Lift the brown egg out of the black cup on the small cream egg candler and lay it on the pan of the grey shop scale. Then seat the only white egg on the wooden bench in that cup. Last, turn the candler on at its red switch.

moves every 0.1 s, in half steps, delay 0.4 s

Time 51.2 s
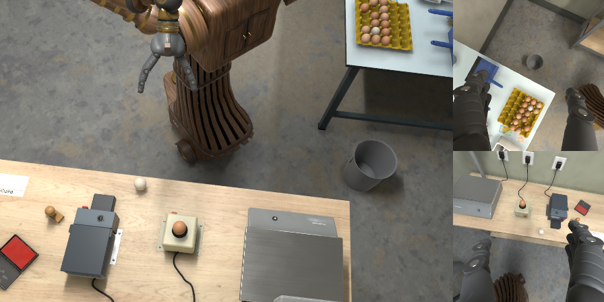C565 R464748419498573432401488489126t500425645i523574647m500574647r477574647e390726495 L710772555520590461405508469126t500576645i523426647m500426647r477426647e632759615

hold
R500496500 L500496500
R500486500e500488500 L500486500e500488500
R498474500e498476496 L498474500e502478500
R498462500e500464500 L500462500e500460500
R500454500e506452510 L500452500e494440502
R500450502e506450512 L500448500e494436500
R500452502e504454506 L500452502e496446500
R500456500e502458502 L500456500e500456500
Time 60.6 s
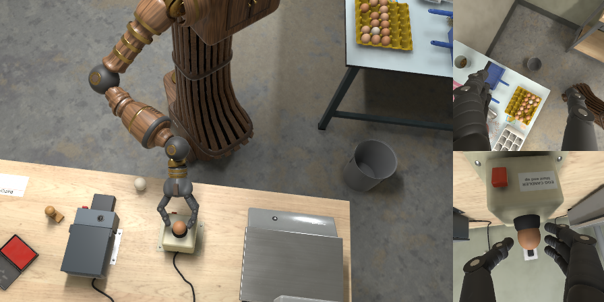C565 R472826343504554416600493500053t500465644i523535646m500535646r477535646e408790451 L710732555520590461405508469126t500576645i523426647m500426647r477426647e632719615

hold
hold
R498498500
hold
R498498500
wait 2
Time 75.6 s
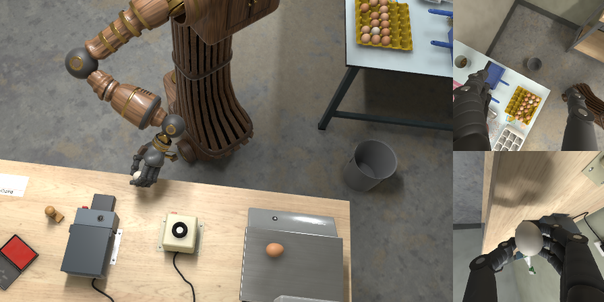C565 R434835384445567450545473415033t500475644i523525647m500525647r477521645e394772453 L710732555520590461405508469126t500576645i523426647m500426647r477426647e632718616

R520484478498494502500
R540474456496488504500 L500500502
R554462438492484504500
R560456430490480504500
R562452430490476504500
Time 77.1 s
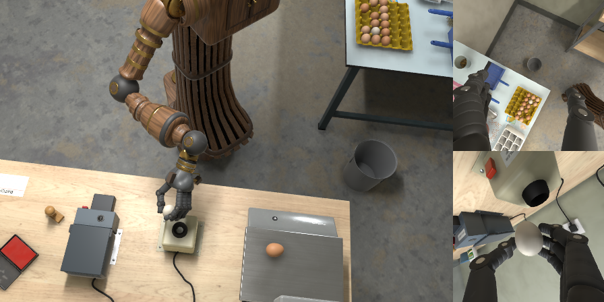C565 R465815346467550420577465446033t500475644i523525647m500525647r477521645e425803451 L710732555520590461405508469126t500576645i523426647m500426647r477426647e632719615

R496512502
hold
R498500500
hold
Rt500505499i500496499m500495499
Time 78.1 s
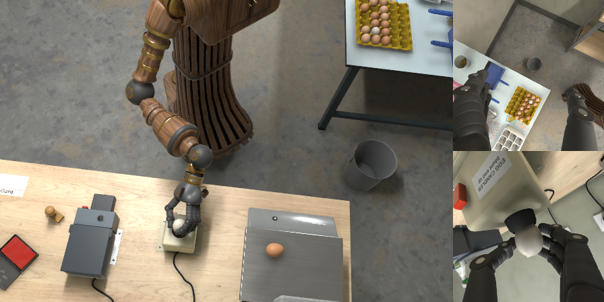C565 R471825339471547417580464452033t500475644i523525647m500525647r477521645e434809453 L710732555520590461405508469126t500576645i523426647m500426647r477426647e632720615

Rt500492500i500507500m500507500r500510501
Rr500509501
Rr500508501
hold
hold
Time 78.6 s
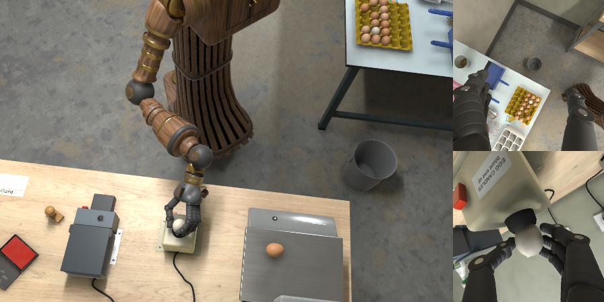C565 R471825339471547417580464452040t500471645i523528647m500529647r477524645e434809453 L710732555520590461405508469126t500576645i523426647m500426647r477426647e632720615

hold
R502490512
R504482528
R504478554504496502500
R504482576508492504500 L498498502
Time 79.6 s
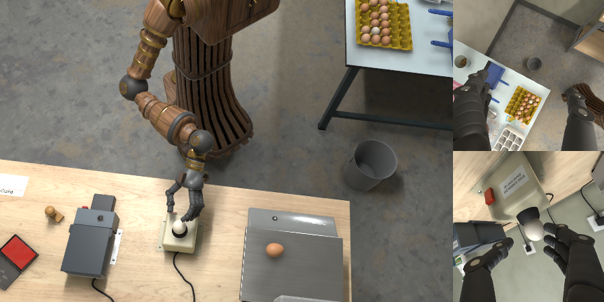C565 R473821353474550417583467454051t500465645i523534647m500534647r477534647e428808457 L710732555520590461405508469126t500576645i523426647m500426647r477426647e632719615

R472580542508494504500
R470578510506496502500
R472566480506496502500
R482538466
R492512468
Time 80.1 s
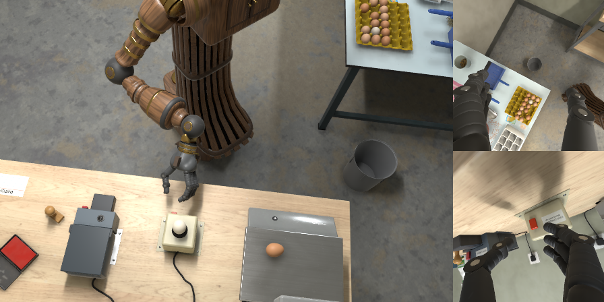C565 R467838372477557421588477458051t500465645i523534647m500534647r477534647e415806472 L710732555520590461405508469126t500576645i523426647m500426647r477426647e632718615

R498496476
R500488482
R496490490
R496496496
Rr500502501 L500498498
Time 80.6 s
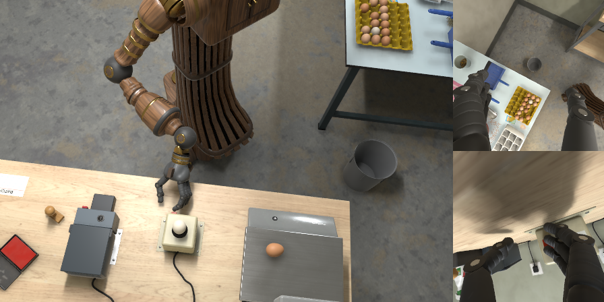C565 R462850367479559422589479460051t500465645i523534647m500534647r477534646e414806473 L710732554520590461405508469126t500576645i523426647m500426647r477426647e632719615

L502500498
R502502498
R502502508r500504501
R502498522r500505501
R502482542r500502500
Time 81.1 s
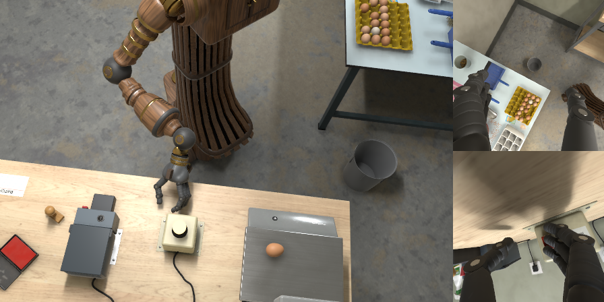C565 R462848366479559422589479460051t500465645i523534647m500534647r477532646e413805471 L710732555520590461405508469126t500576645i523426647m500426647r477426647e632719615

R504464558r500500499
R504448562r500499500
R504444554r500499500
R504456536
R502472520
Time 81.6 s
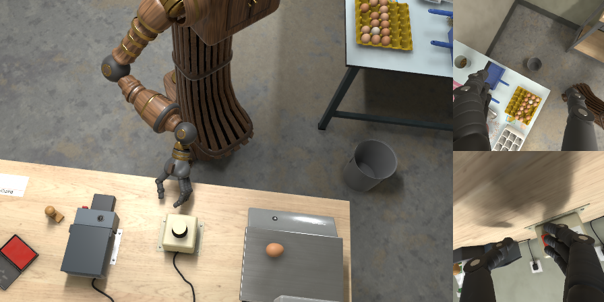C565 R463846372479559422589479460051t500465645i523534647m500534647r477535647e412804473 L710732555520590461405508469126t500576645i523426647m500426647r477426647e632720615

R500488508
R500496502
hold
hold
hold
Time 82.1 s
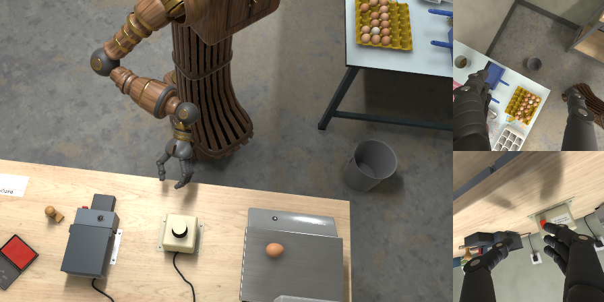C565 R464835382479559422589479460051t500465645i523534647m500534647r477534647e404798474 L710732555520590461405508469126t500576645i523426647m500426647r477426647e632719615

L498498502
L500498498
L500500494
hold
hold
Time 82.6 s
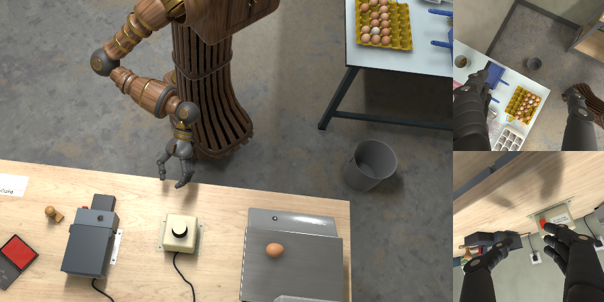C565 R464834383479559422589479460051t500465645i523534647m500534647r477534647e404798474 L710732556520590461405508469126t500576645i523426647m500426647r477426647e632719615

L500498502
hold
L498498504
L498498506
R502500500
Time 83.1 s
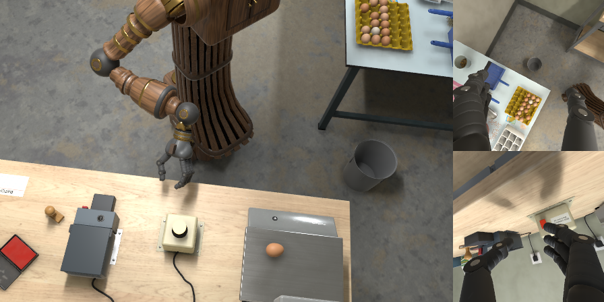C565 R464835382478559422589479460051t500465645i523534647m500534647r477534647e404797474 L710732554520590461405508469126t500576645i523426647m500426647r477426647e632718615

R502500498
hold
hold
L498498502
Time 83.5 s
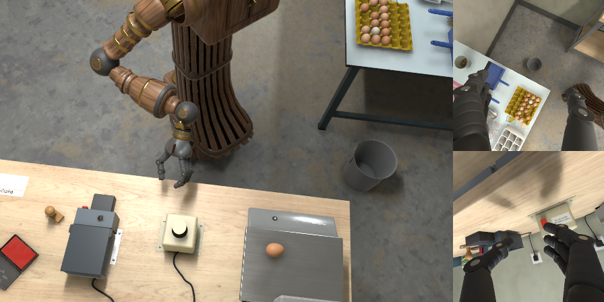C565 R463835383479559422589479460051t500465645i523534647m500534647r477534647e404798474 L710732555520590461405508469126t500576645i523426647m500426647r477426647e632719615

hold
L500500498
L500500498
done
